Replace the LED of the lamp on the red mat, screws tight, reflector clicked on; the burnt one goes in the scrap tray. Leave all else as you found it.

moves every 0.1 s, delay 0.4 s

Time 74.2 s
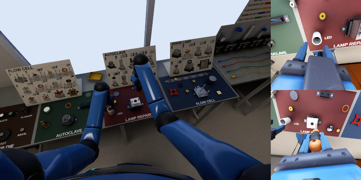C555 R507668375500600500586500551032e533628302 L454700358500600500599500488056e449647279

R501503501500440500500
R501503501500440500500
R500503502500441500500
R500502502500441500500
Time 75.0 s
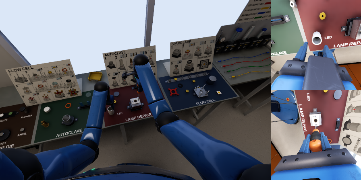C555 R507668376500600500456500590032e534628303 L454700358500600500599500488056e449647279

R499502501500441501500
R499502500500441500500
R498502500500441500500
R498502500500441500500
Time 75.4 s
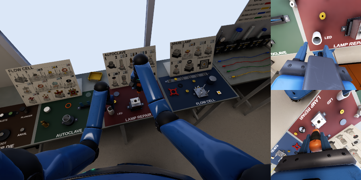C555 R507668376500600500402500522032e533628303 L454700358500600500599500488056e449647279

R499502499500441501500
R499502499500440501500
R499502499500441501500
R499502499500441500500
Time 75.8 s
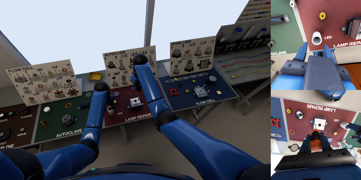C555 R506668377500600500422500437032e533627304 L454700359500600500599500488056e449647279

R500502499500441500500
R500502499500441501500
R501502499500441501500
R501502499500441500500
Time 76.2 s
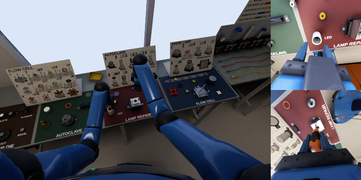C555 R506668376500600500501500400032e533628303 L454700358500600500599500488056e449647279

R501502499500441500500
R501502499500445500500
R501502499500462500500
R501502500500481500500
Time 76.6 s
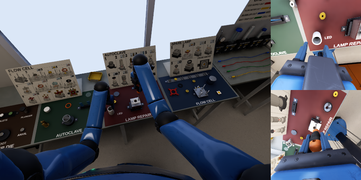C555 R506668376500600500579500439032e533628303 L454700358500600500599500488056e449647279

R500502500500493500500
hold
hold
R500497500500505501500
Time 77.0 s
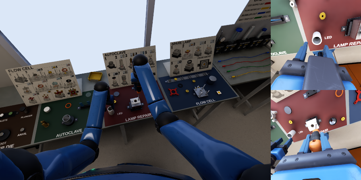C555 R506668375500600500600500510032e533628302 L454700358500600500599500488056e449647279

R500493500500513501500
R500493500500531500500
R499497500499549500500
R499499500500557500500
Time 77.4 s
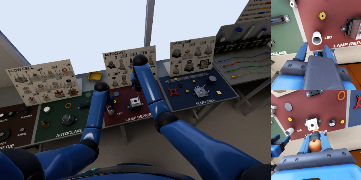C555 R506668375501600500599499516032e533628302 L454700358500600500599500488056e449647279

R499499501500558500500
R499499501500558500500
R500499501500559500500
R500499501500559500500
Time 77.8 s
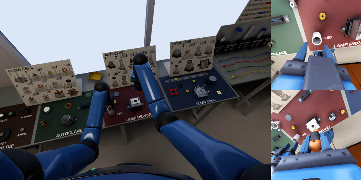C555 R506666375500600500596500471032e533628303 L454700358500600500599500488056e449647279

R500499501500559500500
R501500501500559500500
R501500501500558500500
R501499501500558500500
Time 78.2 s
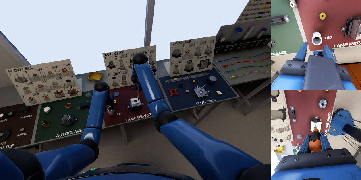C555 R506666376500600500537500407032e533628303 L454700358500600500599500488056e449647279

R501499500500558500500
R501499500500559500500
R501499500500559500500
R501499499500559501500
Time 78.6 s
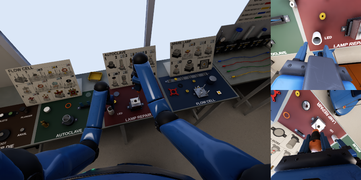C555 R506667376500600500451500413032e533627303 L454700358500600500599500488056e449647279

R502500499500558501500
R502500499500558500500
R501499499500559500500
R500499498500559500500
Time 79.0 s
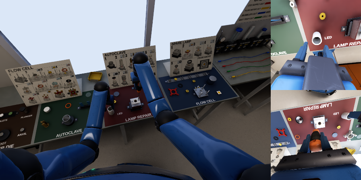C555 R507666377500600500401501484032e533627304 L454700358500600500599500488056e449647279

R500500498500554500500
R500500499500533500500
R500499499500512500500
hold
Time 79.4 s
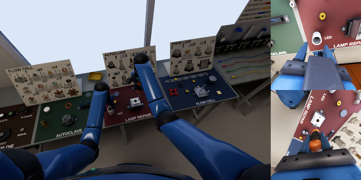C555 R507666376500600500426500567032e533628303 L454700358500600500599500488056e449647279

hold
R500501499500520500500
R500502499500538500500
R499505499500527500500
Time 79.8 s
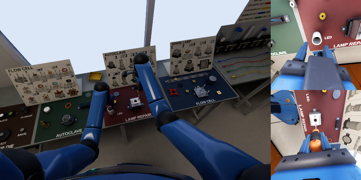C555 R507666376500600500470500595032e534628303 L454700358500600500599500488056e449647279

R500508499500505500500
R500506500500476500500
R501503501500453500500
R500503501500443500500
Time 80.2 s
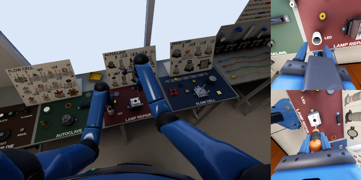C555 R507667376500600500498500600032e534628303 L454700358500600500599500488056e449647279

R500503502499440500500
R500503502499440500500
R500503501500441500500
R499503500500440500500
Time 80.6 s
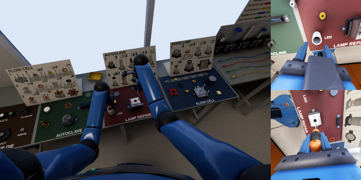C555 R507668376500600500470500595032e534628303 L454700359500600501599500488056e449647279

R499503500500440500500
R499503500500440500500
R499503500500440501500
R499503500500440500500
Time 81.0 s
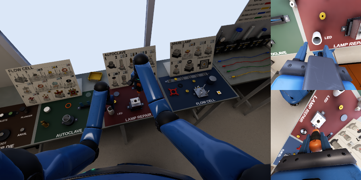C555 R507668376500600500407500537032e533628303 L454700358500600500599500488056e449647279

R499503500500440500500
R499503500500440500500
R499503499500440501500
R499503499500440501500
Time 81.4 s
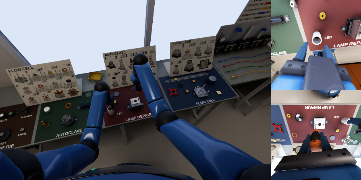C555 R506668377500600500414500450032e533628304 L454700359500600500599500488056e449647279

R499503499500440501500
R499503499500440500500
R500503499500440501500
R501503499500441501500
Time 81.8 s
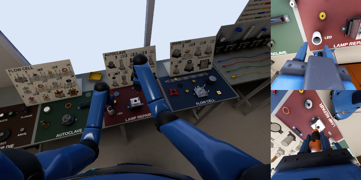C555 R506668376500600500486500401032e533628303 L454700359500600500599500488056e449647279

R501503499500440501500
R501503499500440500500
R501502499500446500500
R500498499500470501500
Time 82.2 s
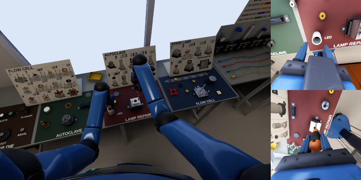C555 R506668376501600500569500427032e533628303 L454700359500600500599500488056e449647279

R500494500499500501500
R499494500499529500500
R499497500500549500500
R499499500500556500500
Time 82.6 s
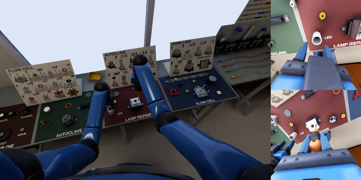C555 R506668375501600500600499505032e533628302 L454700358500600500599500488056e449647279

R500499501500558500500
R500499501500559499500
R500499501500558500500
R500499501500558500500
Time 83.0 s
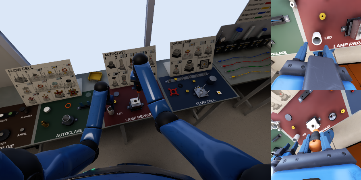C555 R506667375500600500596500471032e533628302 L454700358500600500599500488056e449647278

R501499501500559500500
R500499501500559500500
R501499501500558500500
R501499500500558500500
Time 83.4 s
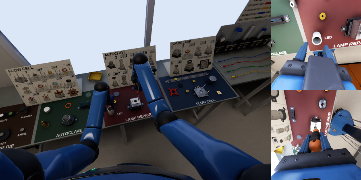C555 R506667376500600500538500407032e533628303 L454700358500600500599500488056e449647279

R501500500500559500500
R501500500499559500500
R501499500500559500500
R501499499500558500500
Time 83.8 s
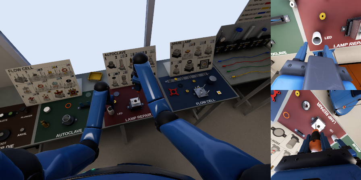C555 R506666376500600500451500413032e533627303 L454700358500600500599500488056e449647279

R501500498500558500500
R501499499500559500500
R501499499500559500500
R501499499500558500500
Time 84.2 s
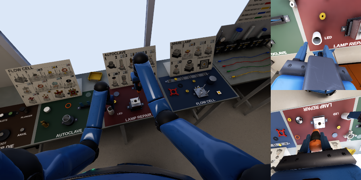C555 R507666376500600500401500484032e533627303 L454700358500600500599500488056e449647279

R500500498500554500500
R500500499500534500500
R500500499500512500500
hold
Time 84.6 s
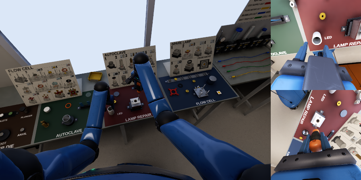C555 R507666376500600500426500567032e533628303 L454700358500600500599500488056e449647279

hold
R500499500500520500500
R500500499500537500500
R500504499500527500500
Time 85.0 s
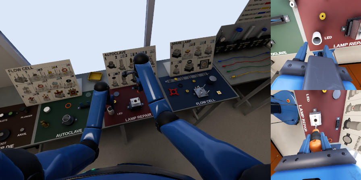C555 R507667376500600500470500595032e534628303 L454700358500600500599500488056e449647279

R500508500500505500500
R500506500500476500500
R500503500500453500500
R500502501500443500500
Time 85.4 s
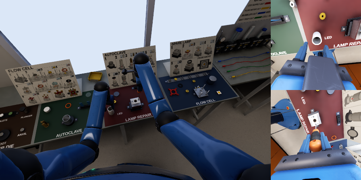C555 R507667376500600500498500600032e534628303 L454700358500600500599500488056e449647279

R500502501500440500500
R499502501500440500500
R499502501500441500500
R499502501500441500500
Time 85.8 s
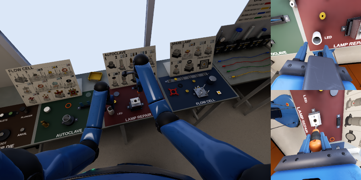C555 R507668376500600500470500595032e534628303 L454700359500600501599500488056e449647279

R499502500500440500500
R499502500500440500500
R499502500500440500500
R499502500500440500500
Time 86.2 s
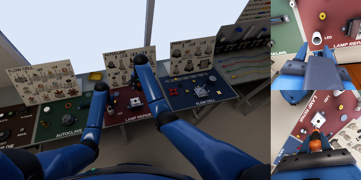C555 R507668376500600500407500536032e533628303 L454700358500600500599500488056e449647279

R499502499500440500500
R499502499500440500500
R499502499500440500500
R500502499499440500500
